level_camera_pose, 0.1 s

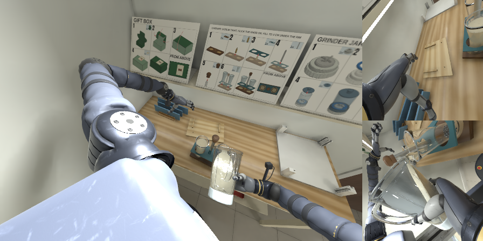R 187 552 159, -85 -53 0, -46 75 48, 96, tips 14 -9 123, 20 111 121, 3 106 125, -13 105 122, -29 105 102. L -1 590 569, 0 100 0, -98 0 -19, 96, tips 15 36 106, 21 -130 107, 4 -131 108, -13 -131 105, -31 -124 85. Base. Head 55 50. Camera 775, 0 77 64, 100 0 0
R547638290415447500454575548096t500500500i500500500m500500500r500500500l500500500 L500647392500600500402500481096t500500500i500500500m500500500r500500500l500500500 B500500500 E500500

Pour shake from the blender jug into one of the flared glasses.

R546637290416446502453576546087t502547501i500474506m501481500r501494501l501498501 Lt501500500r500500499l500499499 E499500
